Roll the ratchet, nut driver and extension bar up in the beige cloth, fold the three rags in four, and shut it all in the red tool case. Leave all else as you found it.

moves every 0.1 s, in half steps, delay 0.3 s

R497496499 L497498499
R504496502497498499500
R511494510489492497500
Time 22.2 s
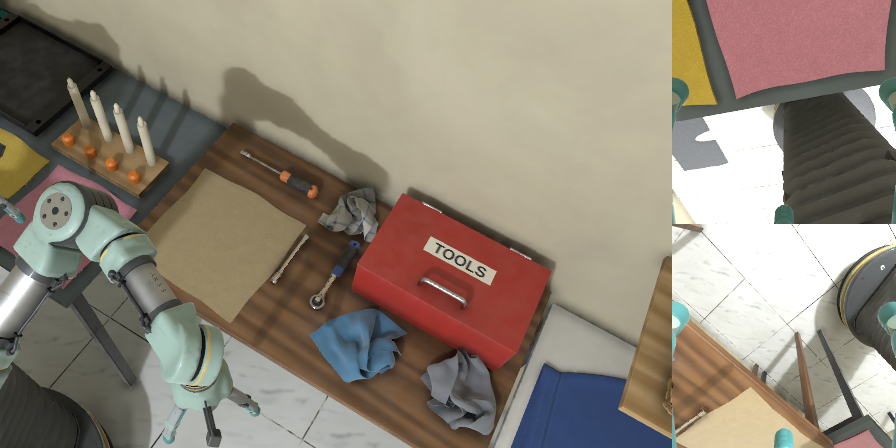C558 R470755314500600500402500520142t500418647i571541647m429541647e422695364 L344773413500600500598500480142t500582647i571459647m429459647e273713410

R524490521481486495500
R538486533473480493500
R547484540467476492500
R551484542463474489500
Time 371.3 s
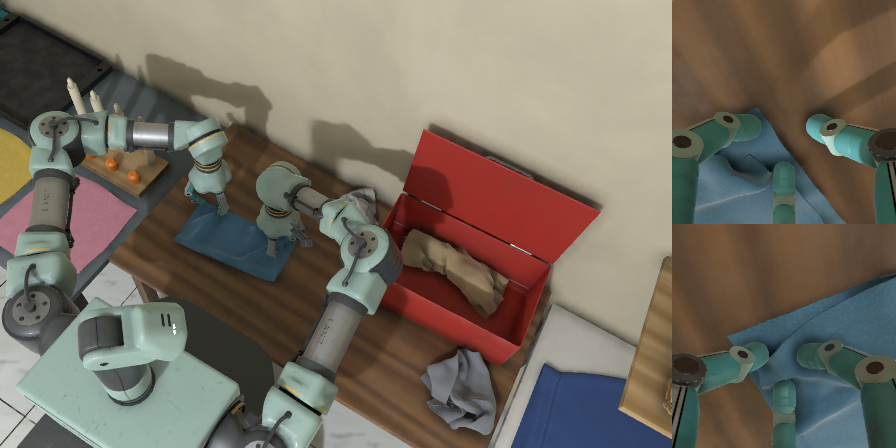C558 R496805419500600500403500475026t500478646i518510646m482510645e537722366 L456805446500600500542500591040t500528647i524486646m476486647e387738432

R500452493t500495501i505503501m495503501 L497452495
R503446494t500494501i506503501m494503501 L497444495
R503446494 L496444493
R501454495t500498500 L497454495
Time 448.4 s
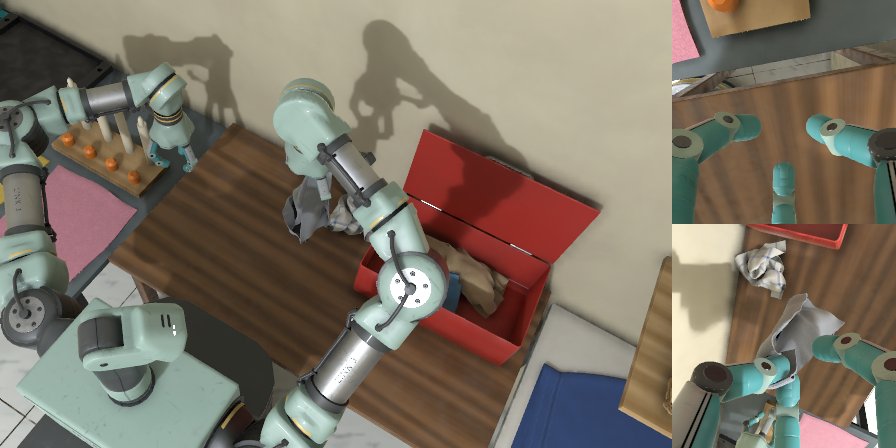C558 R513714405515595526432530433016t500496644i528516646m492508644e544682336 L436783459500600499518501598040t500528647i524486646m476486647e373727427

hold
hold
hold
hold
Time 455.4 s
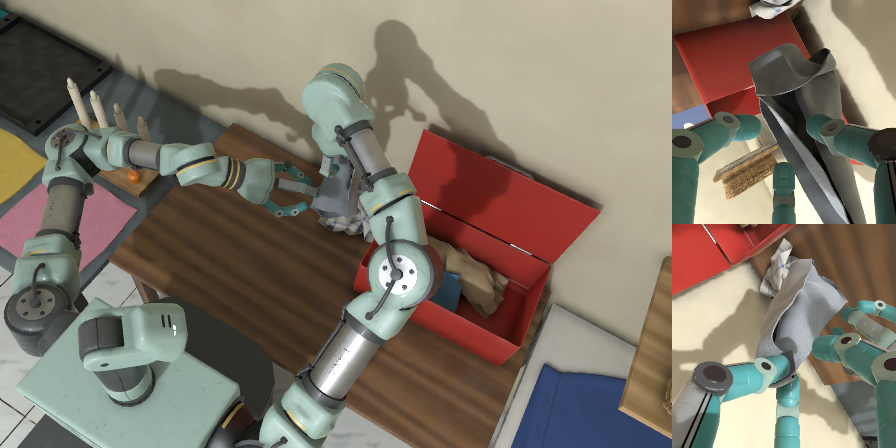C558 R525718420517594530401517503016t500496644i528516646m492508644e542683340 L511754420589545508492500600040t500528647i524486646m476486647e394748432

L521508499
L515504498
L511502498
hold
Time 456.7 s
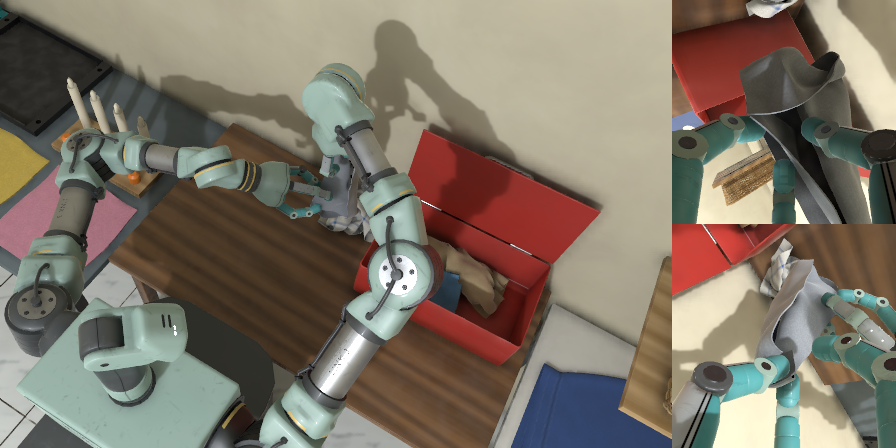C558 R525718420517594530401517503016t500496644i528516646m492508644e542683340 L517757420589545507492500600030t500522647i520488646m479488647e400750432

Lt500495500i496502500m504502500
Lt500495500i496502500m505502500
Lt500494500i496503500m505502500
Lt500494500i496503500m505503500
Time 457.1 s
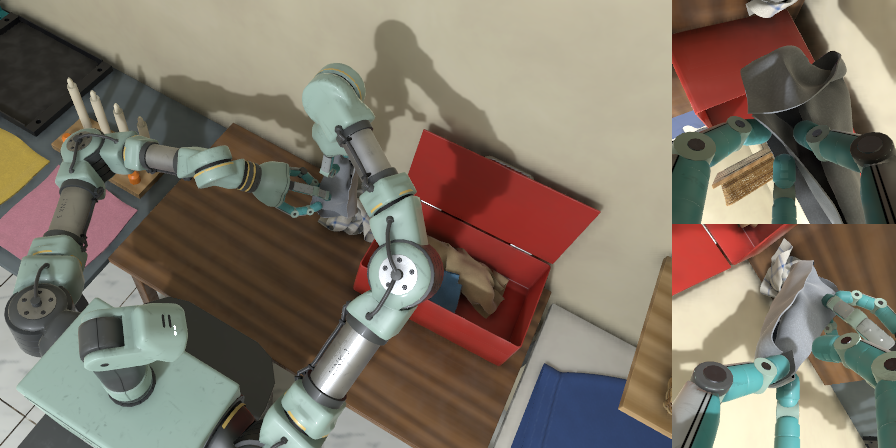C558 R525718420517594530401517503016t500496644i528516646m492508644e542683340 L517757420589545507492500600019t500515647i516491647m484491647e400750432

Lt500494500i495503500m505503500
Lt500494500i495502500m505503500
Lt500494500i495503500m505503500
Lt500493499i494504499m506504499
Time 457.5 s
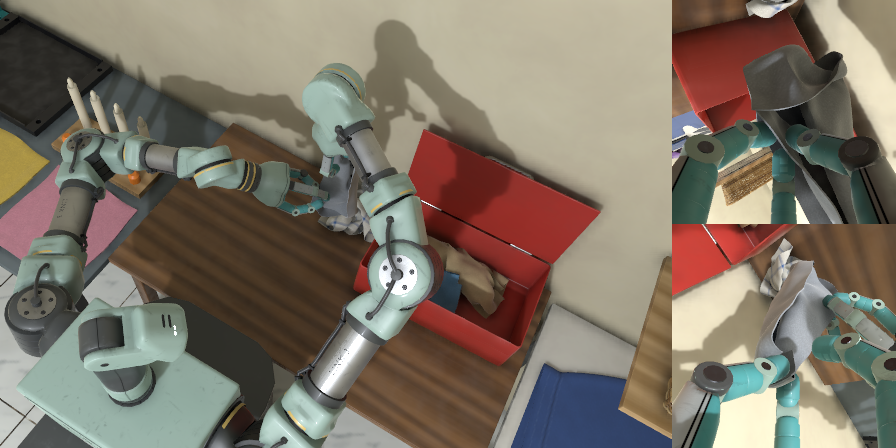C558 R525718420517594530401517503016t500496644i528516646m492508644e542683340 L517757420589545507492500600007t500508647i511494647m489494647e400750432

Lt500497498i493505498m507505498
Lt500494497i495503497m505504497
Lt500487493i488508492m512508492
Lt500480490i481512487m520512487
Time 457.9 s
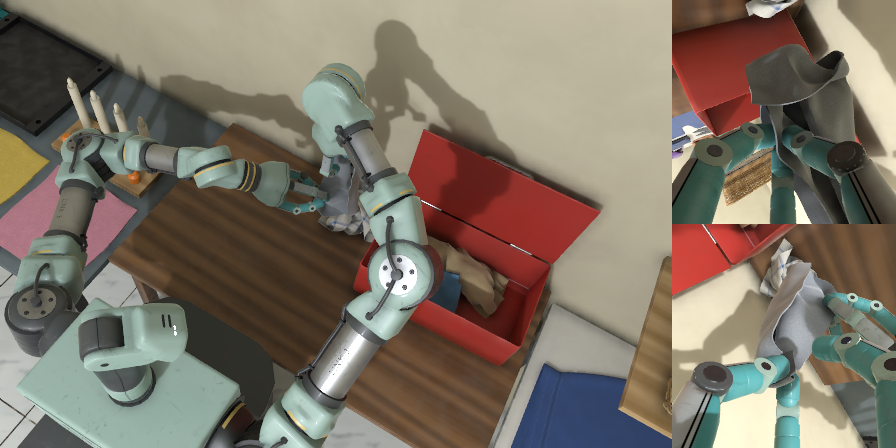C558 R525718420517594530401517503016t500496644i528516646m492509644e542683340 L517757420589545507492500600003t500508649i509494649m491494649e400750432

Lt500477487i476515483m524515482
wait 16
R497498495 L495496499499502503500
R494498494 L488496500501502506500
R486498492 L477492504502506511500
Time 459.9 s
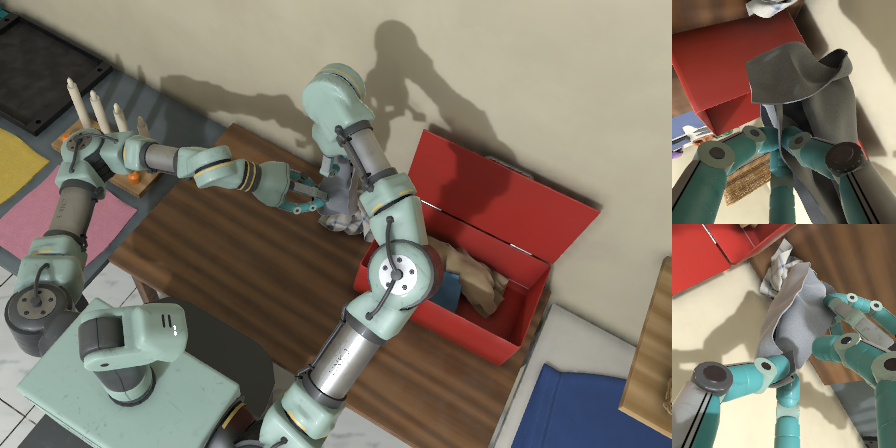C558 R525718420517594530401517503016t500496644i528516646m492509644e542683340 L517757420589545507492500600001t500505648i507493648m492493648e400750432

R481500491 L466492506502508515500
R474500488498500501500 L455490510502510520500
R471502487 L450488513503510521500
R471500487 L446486515503512524500
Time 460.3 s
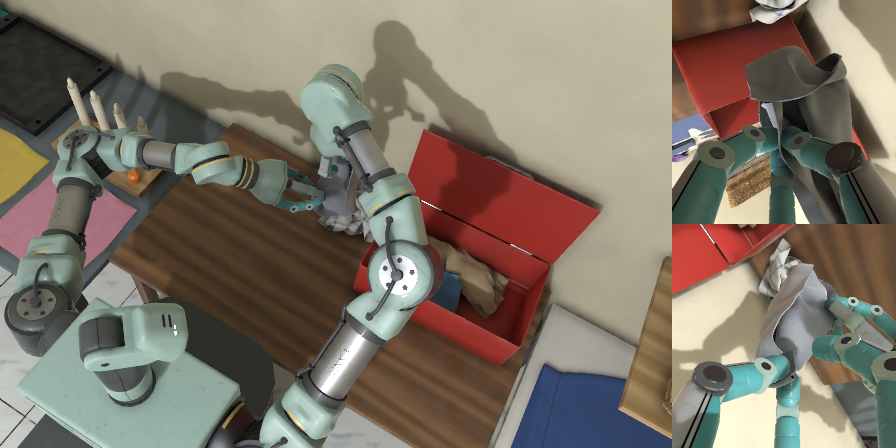C558 R523718419517594530401517503016t500496644i528516646m492508644e542683340 L514756421587550505494499600001t500505648i507493648m492493648e397747432

R470502485 L445486514504514526500e470452497
R470502485498500501500 L444486512504514526500e474448495
R469504483 L443484510505512525500e474456495
R469506483498500501500 L443484506505512525500e475460494
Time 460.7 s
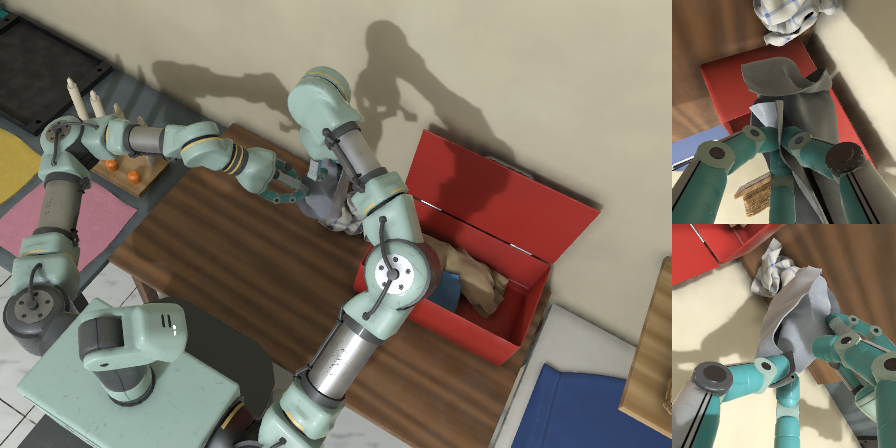C558 R519719417517594529401517503016t500496644i528516646m492508644e540682339 L505755424579561501502497600000t500505648i507493648m492494648e391739432

R468508482498500501500 L443482501507512524500
R469512479497500502500 L443482499509512523500
R469512479 L444480496509512523500
R469512479497500502500 L444480496508512521500
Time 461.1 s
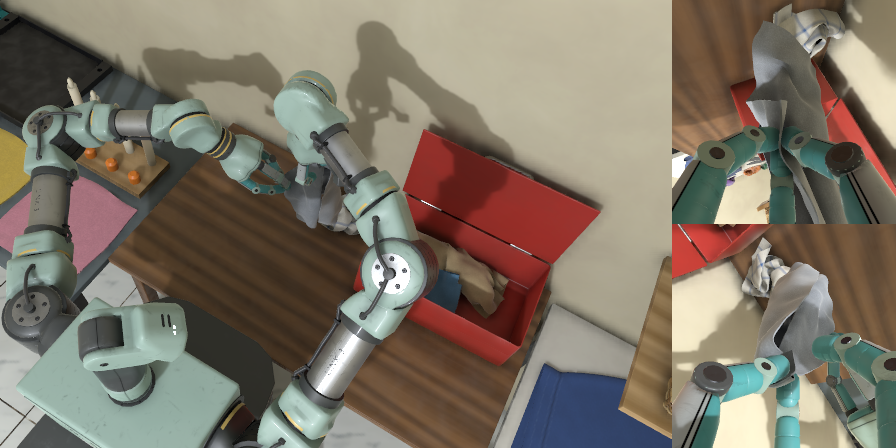C558 R513720415516595528401516503016t500496644i528516646m492508644e539680339 L494753426570572497510495599000t500505648i507493648m492494648e387732431

R469512479 L443480494508512521500
R469514479497500502500 L443482494511510522500
R469514479 L443480494511510522500
R469514479498500504500 L445480493511512522500
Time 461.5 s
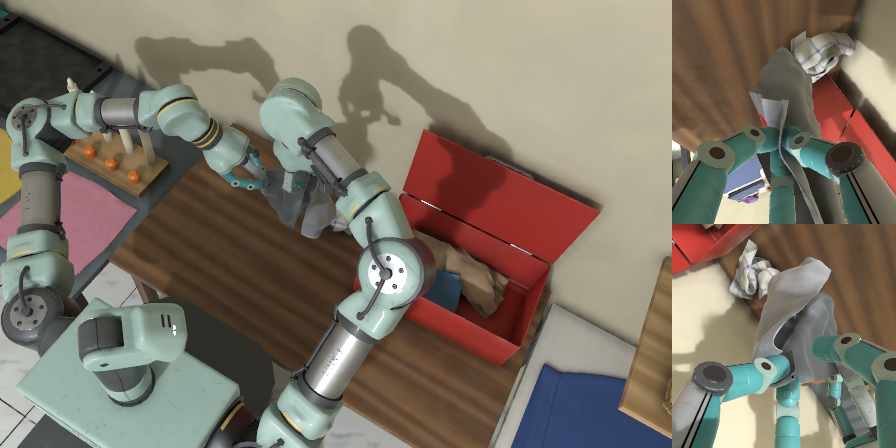C558 R508723412516595526401515502016t500496644i528516646m492508644e538679339 L484751425560580496518492598000t500505649i507494648m492494648e382725429

R470514476 L445478493509512523500
R468514477497500502500 L447476489511512522500
R467514475497500502500 L448474487509512520500
R464514475497500502500 L449470484511512519500
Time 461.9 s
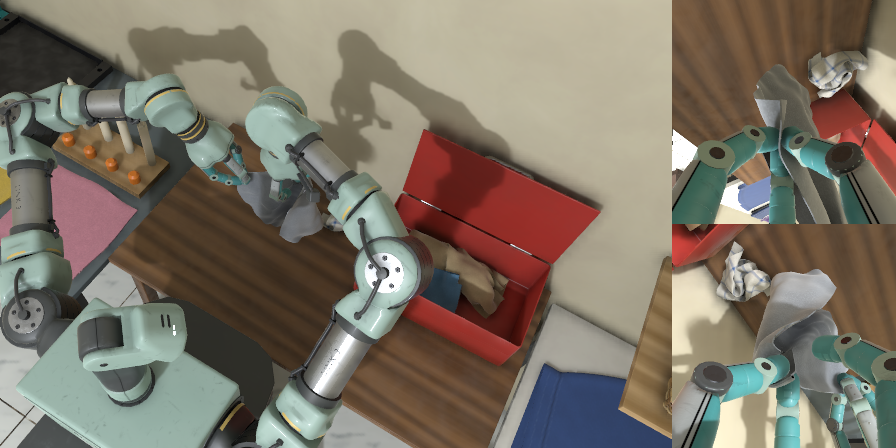C558 R502726408514596525401514502016t500496644i528516646m492508644e537679339 L474748425549587498525488596000t500505649i507494648m492494648e379719427

R463516473497500502500 L450468483513512518500
R463516473497500502500 L453466479513512518500
R463516473497500502500 L455466478512512516500
R463516473497500502500 L455466478512512516500
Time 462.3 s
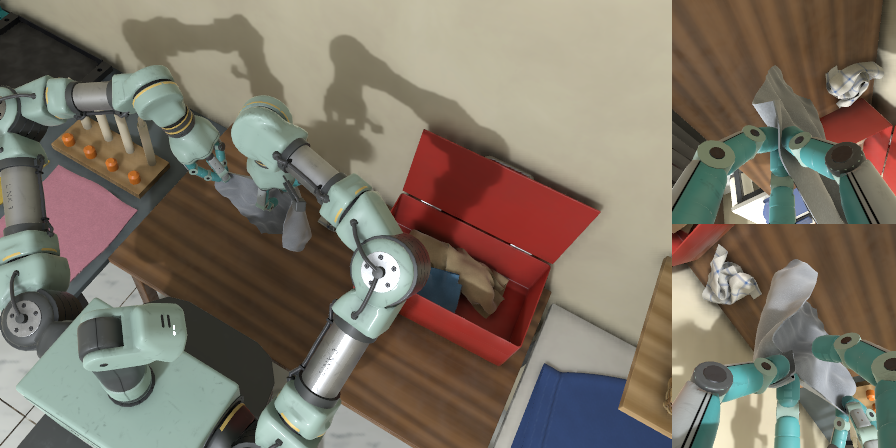C558 R496729405513596523401513502016t500496644i528516646m492509644e535677339 L464743423539592500534486593000t500505649i507493648m492494648e376713424

R463516473497500502500 L453466479512512516500
R467514475497500502500 L456468480512512516500
R472512477 L462472483509510515500
R480508482 L473478486507508512500
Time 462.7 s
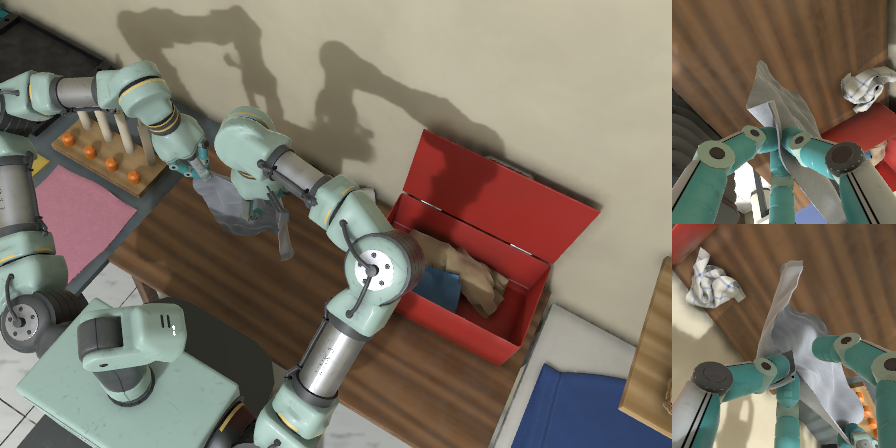C558 R489732400512597521401512502016t500496644i528516646m492509644e533677339 L456738420530595505542482589000t500505649i507493648m493493648e373706421

R487506487498500501500 L482484490504506507500
hold
hold
L499496498501500502500
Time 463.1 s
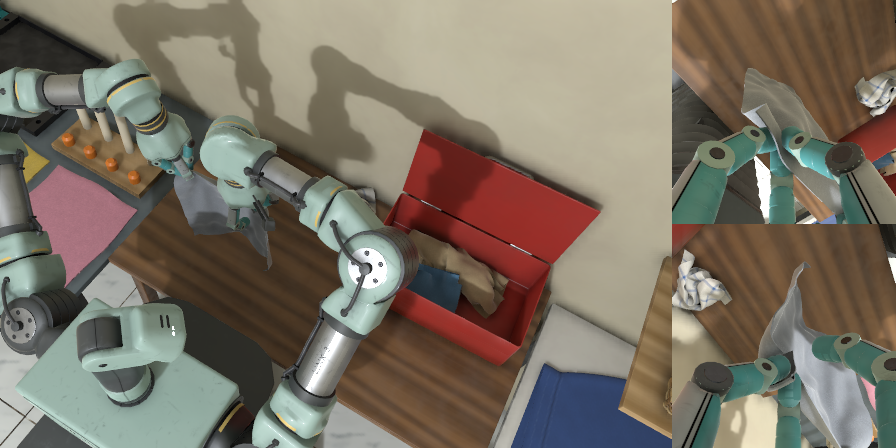C558 R484734397512597520401512502016t500497643i528516646m492510644e531676340 L450734418523597508548481586000t500505649i506493648m493493648e371702418

L499496498
hold
hold
hold
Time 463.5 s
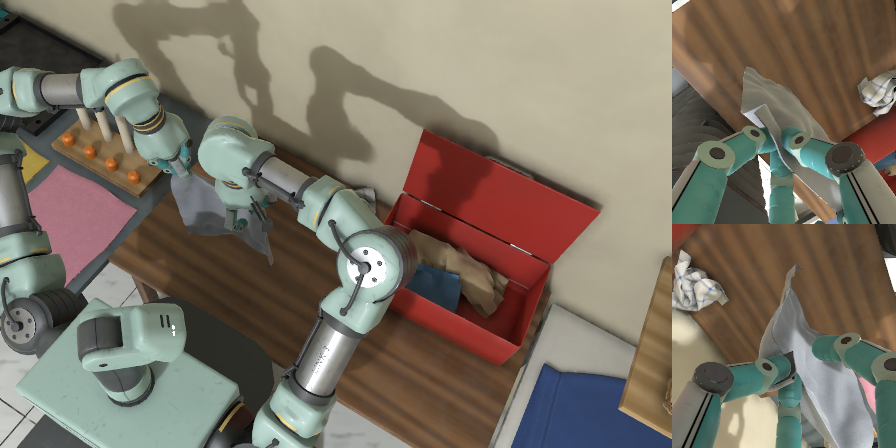C558 R484734397511597519401511502016t500497643i528516646m492510644e531676340 L450734417523597508549482585000t500505649i506493648m492493648e371701418

hold
hold
L501498497
hold
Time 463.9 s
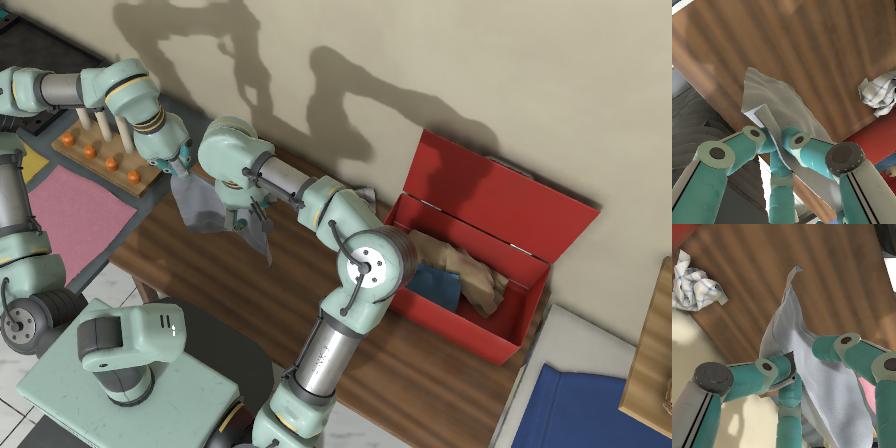C558 R484734397511597519401511502016t500497643i528516646m492510644e531676340 L449734417522597508549482585000t500505649i506493648m492493648e371701417

hold
hold
hold
hold
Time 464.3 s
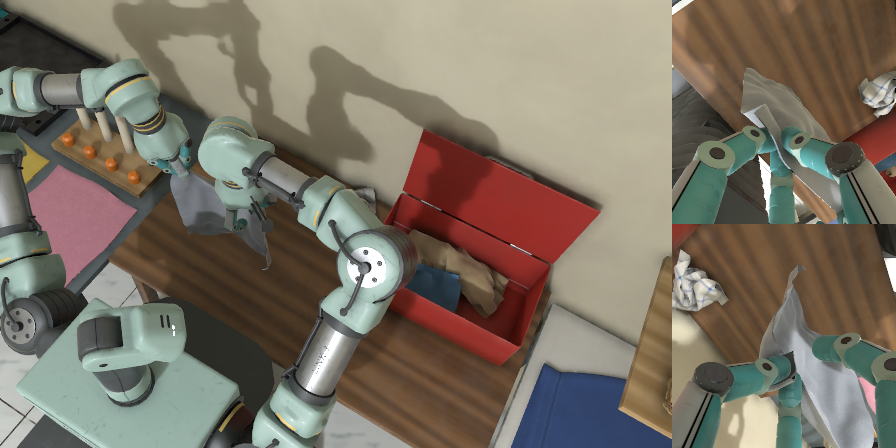C558 R484734397511597519401511502016t500497643i528516646m492510644e531676340 L450734417522597508549482585000t500505649i506493648m492493648e371701417

R501500495 L498498497
R498500492500500500500 L495500491
R492502486 L487502487
R486504480498500501500 L484504481
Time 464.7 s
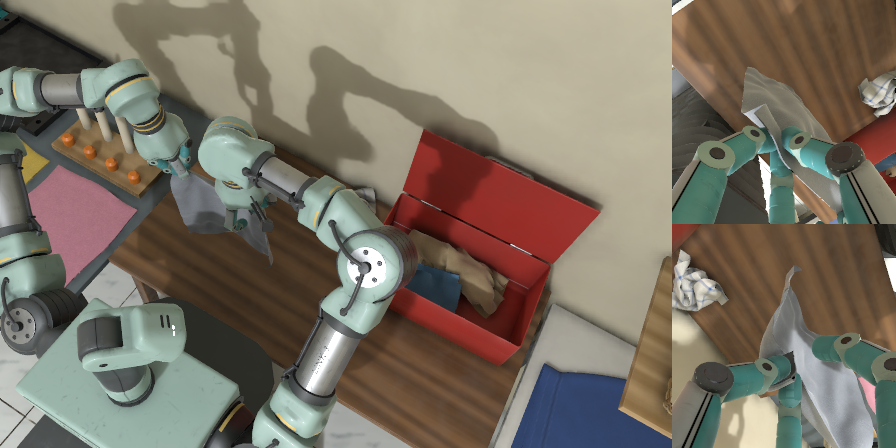C558 R484734397511597519401511502016t500497643i528516646m492510644e531676340 L449734417522597508549482585000t500505649i506493648m492493648e371701417

R480506475 L478506478
R478508471497500502500 L475508473
R475510470 L474508471
R475510470497500502500 L473508470498500501500
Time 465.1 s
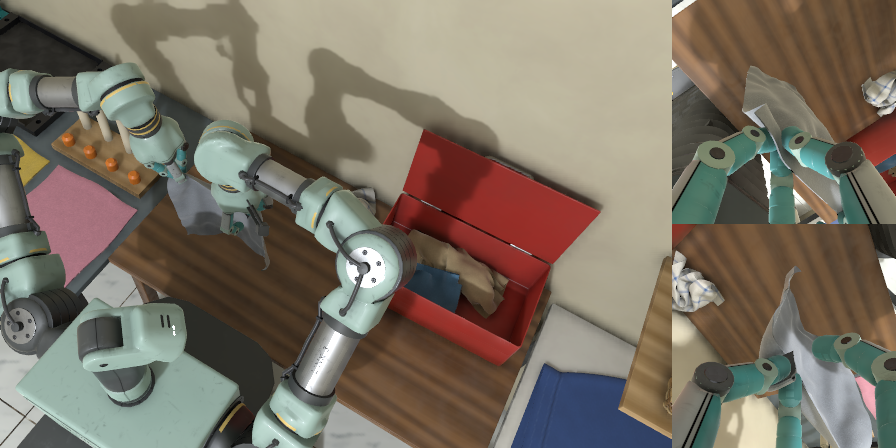C558 R481735395510598519401510501016t500497643i528516646m492510644e530675340 L447735415522597508549482585000t500505649i506493648m493493648e369702417

R475510470496500500500 L473508470
R475508470 L471508471
R476508472497500502500 L475508473
R480506475 L477506477
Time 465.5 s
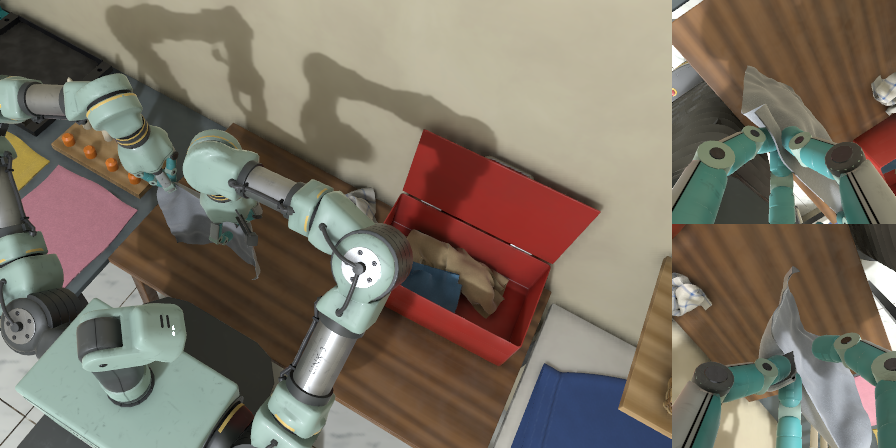C558 R477737390509598517400509501016t500497643i528516646m492510644e528674339 L442737410522597508549482585000t500505649i506493648m493493648e365704416

R486506480 L484504481
R494502485 L489502486
hold
hold
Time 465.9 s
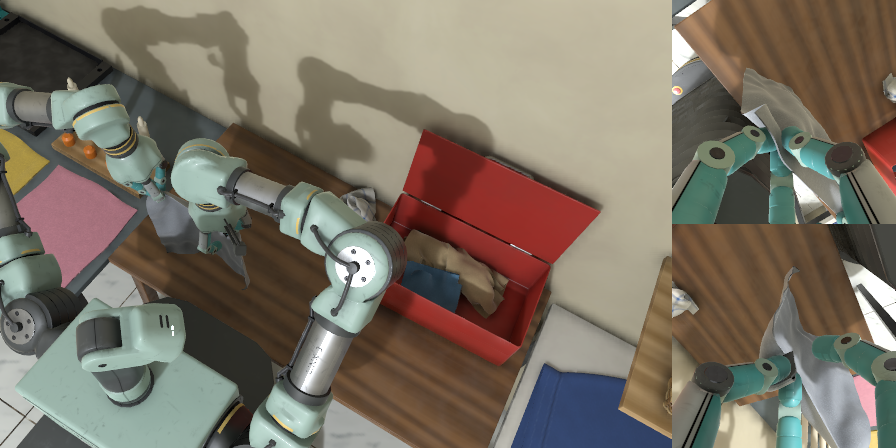C558 R472739386508598516400508501016t500497643i528516646m492510644e527673339 L438738407522597508549482585000t500505649i506493648m492493648e361705415

R502498496
hold
hold
R538548561502500496500 L538548561502500496500e516524519
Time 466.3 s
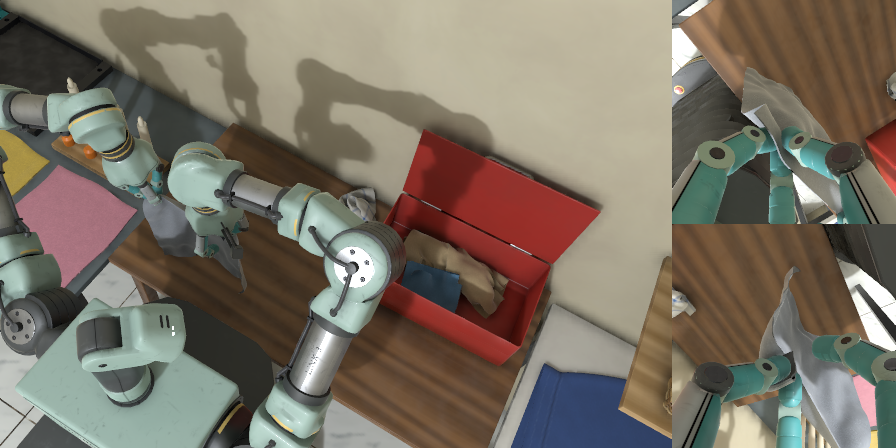C558 R472739386508598516400508501016t500497643i528516646m492510644e526673339 L437739406522597508549482585000t500505649i506493648m492493648e361706415

R577598626504500495500 L577598626506498494500
R612644685509502495500 L609642684509498495500
R625652703509500495500 L620650703509498495500
R621640693512500493500 L615638694510500494500
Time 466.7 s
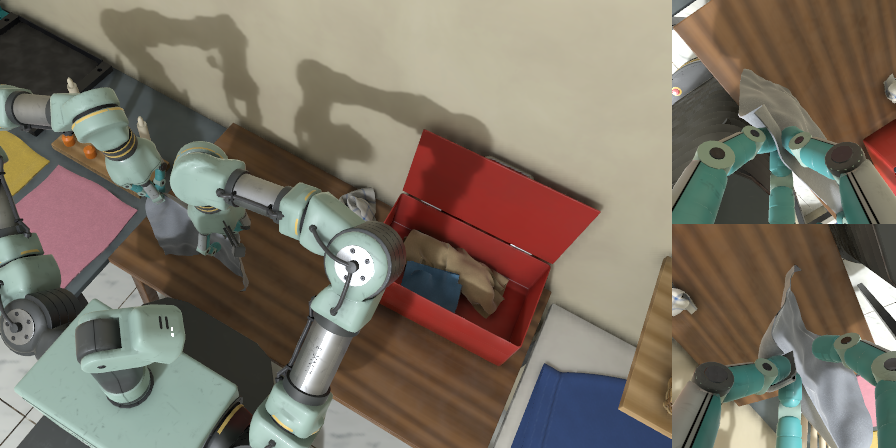C558 R476745393510598517400510501016t500497643i528516646m492510644e529679345 L442745413523597509548480585000t500505649i506493648m493493648e363709417

R610616670512500493500 L602616672512498493500
R589588638514500492500 L583588639514498492500
R569562605514500492500 L564562608514498492500
R545536564 L540536567
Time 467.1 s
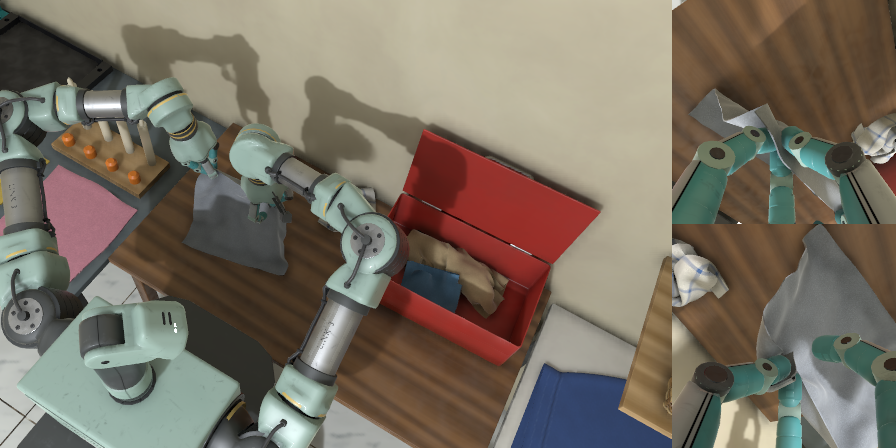C558 R496770428512597521401512501016t500497643i528516646m492510644e535705361 L462769448526596512548476585000t500505649i506493647m493493648e378721427

R525516530
hold
hold
hold
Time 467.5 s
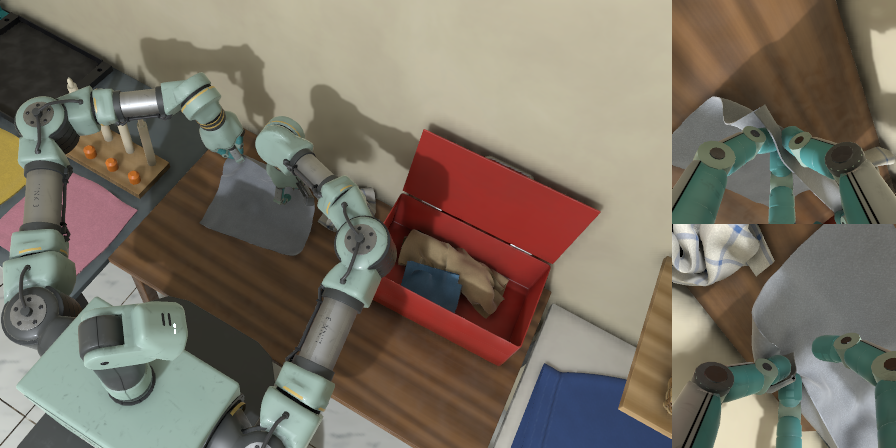C558 R505778442514595526401514502016t500497643i528516646m492510644e533716367 L471778462528594517546471584000t500505649i506493647m493493648e387727430

L500498500502500499500
hold
hold
hold
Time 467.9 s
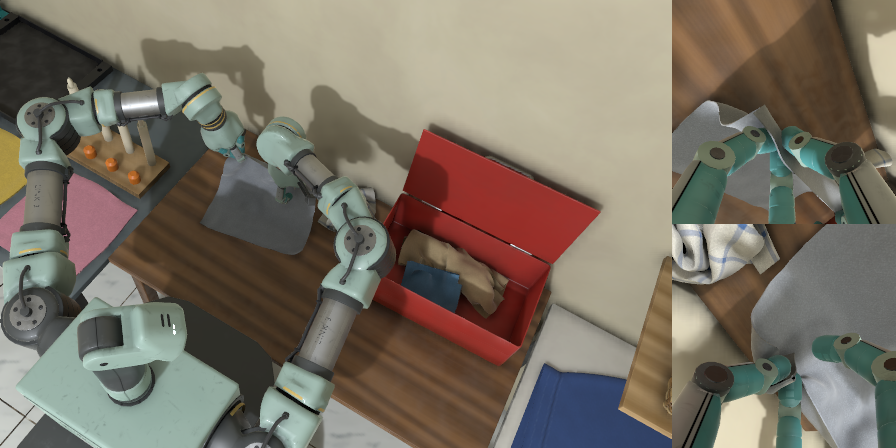C558 R505778443515595527401515502016t500497643i528516646m492510644e533716367 L471778463529594518546470583000t500505649i506493647m493493648e387727430

R503498494499498498500 L497498490500496500500
R502500492497494499500 L493500483500492500500
R499504487494488501500 L488504472500486500500
R495510480491484505500 L482508462500482500500
R490514471490480506500 L476512452500478500500
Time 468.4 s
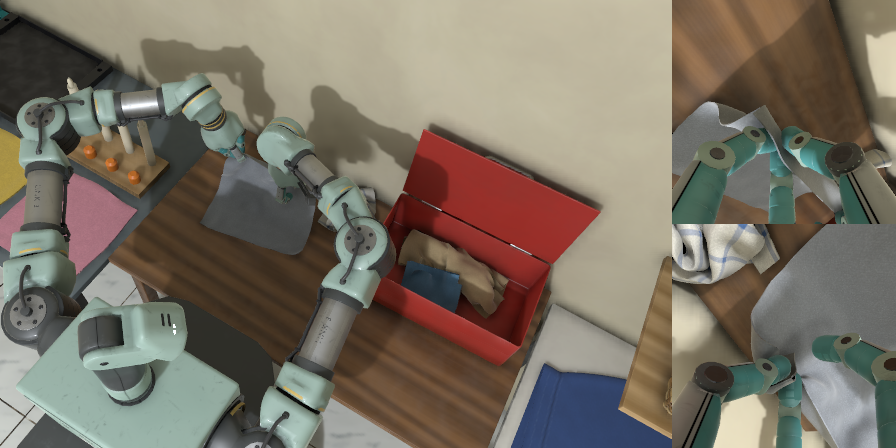C558 R505778442515595527401515501016t500497643i528516646m492510644e533716367 L471778462529594519546469584000t500505649i506493647m493493648e386727430

R486518464487480505500 L471516443502478499500
R483522456487482505500 L470520438502482499500m523516483
R481526453484486505500 L472526437502486499500
R483532452485492506500 L474532441502492499500e476512495
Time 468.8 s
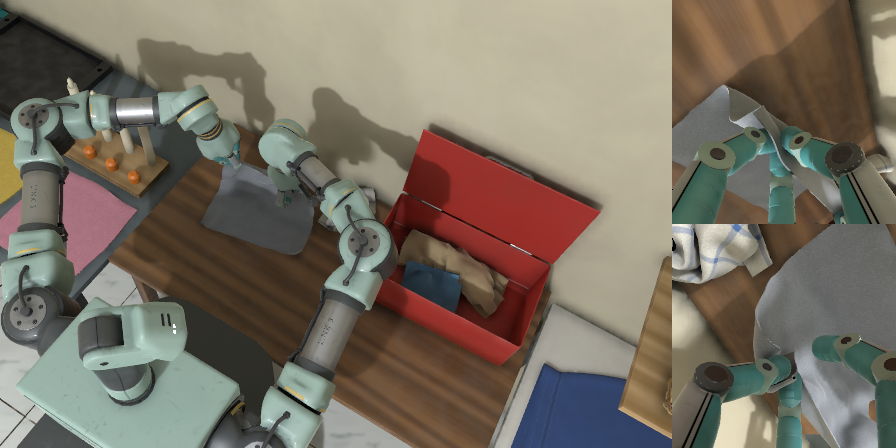C558 R503780439510597523401512491016t500497643i528516646m492510644e536718366 L467780456527594522537469588000t500505649i506493647m493493648e382728429

R483538452484496505500e505516501 L476538444504496500500
R486544453486498504500e507518500 L478542448506498499500
R485548455486500504500e505520501 L481546448506498499500
R488552456487500505500 L483552452505498497500
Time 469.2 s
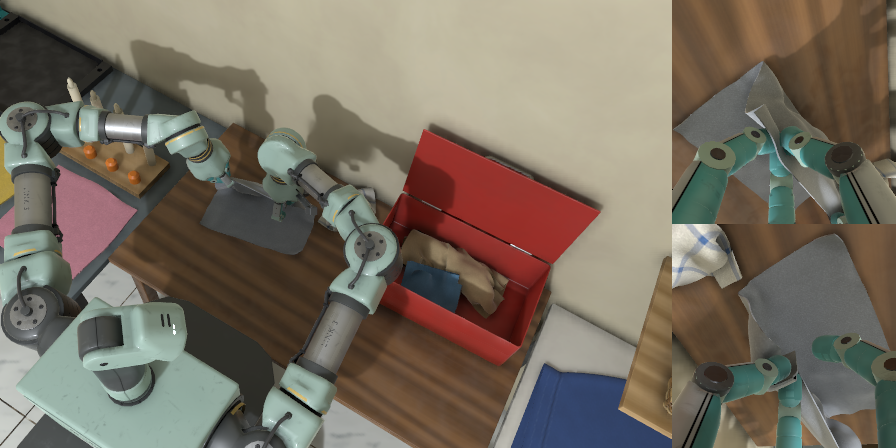C558 R500785432505599516402508483016t500497643i528516646m492510644e538721365 L463785446525593525529467590000t500505649i506493647m493493648e377730429

R490554459487500505500 L485554455505500497500
R492552463486500504500 L486552462505500497500
R492546467488500503500 L490544467508500498500
R495534475490500503500 L492532475
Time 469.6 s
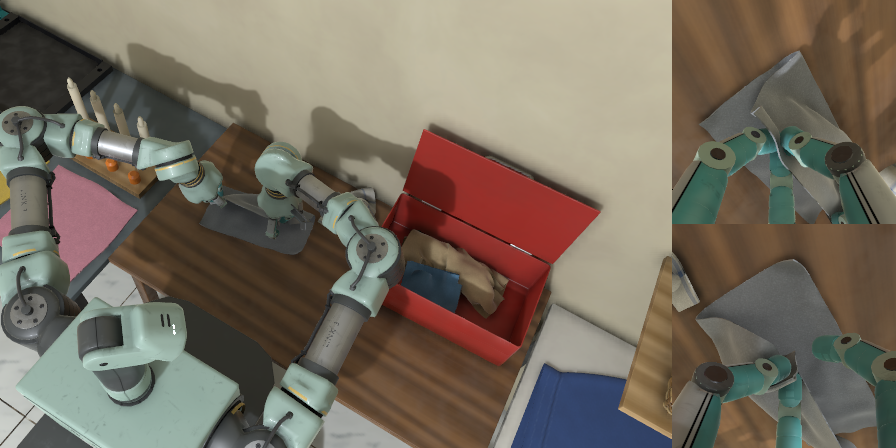C558 R497793424502600508402504482016t500497643i528516646m492510644e539724365 L459793438526592529528464589000t500505649i506493647m493493648e374734428

R496524481492500502500 L493524481
R501514490 L496512489502500499500
R503506494
hold
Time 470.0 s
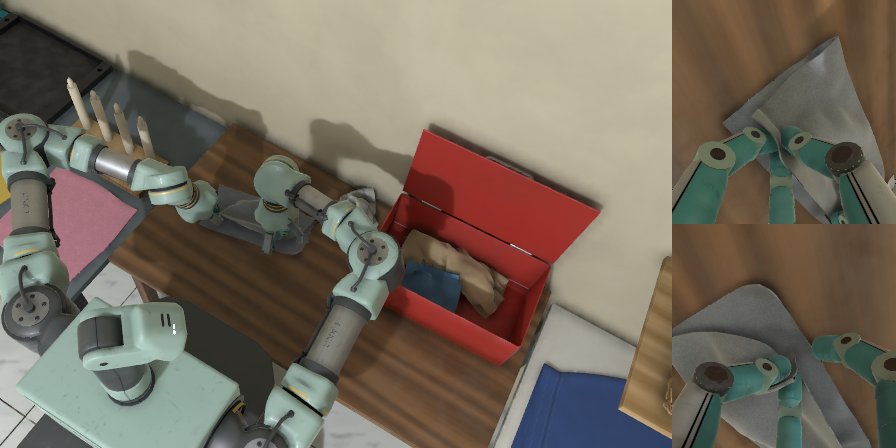C558 R495801420500600501402500481016t500497643i528516646m492510644e540728366 L458801433528590533528460587000t500505649i506493647m493493648e374739428

hold
hold
R502500496 L501500497
R501504495 L501502497
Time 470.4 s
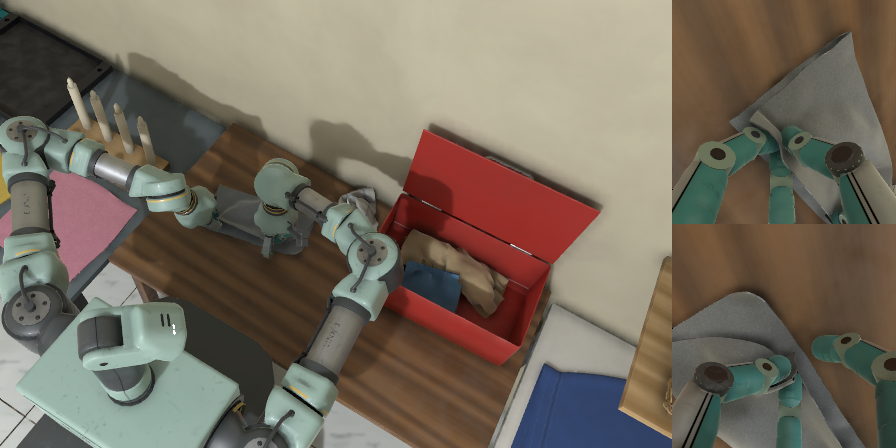C558 R495802419500600500402500481016t500497643i528516646m492510644e540729366 L457802432528590533527460587000t500505649i506493647m493493648e373739428

R501508490 L500506496
R500510488 L499508494
R500508488 L499508494
R501506490 L499506494
R503504494
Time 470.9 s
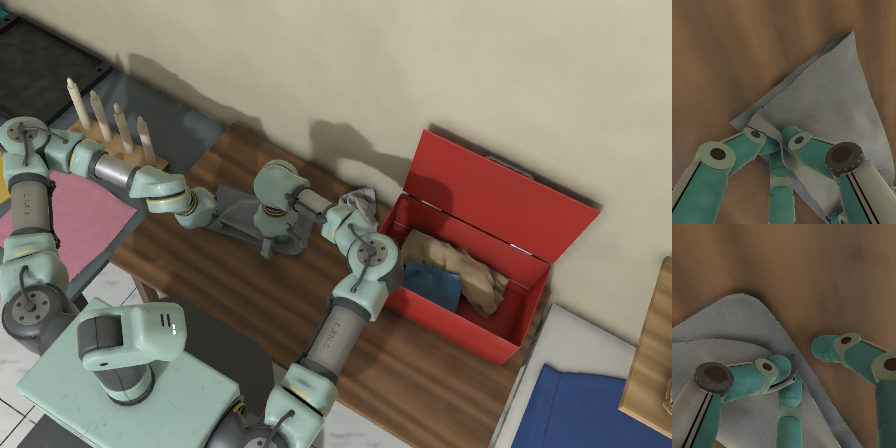C558 R494804418500600500402500481016t500497643i528516646m492510644e540729366 L457803432528590533527460587000t500505649i506493647m493493648e373740428

hold
hold
hold
R506500494t500490502i491495500m490499502 Lt500479487i480515484
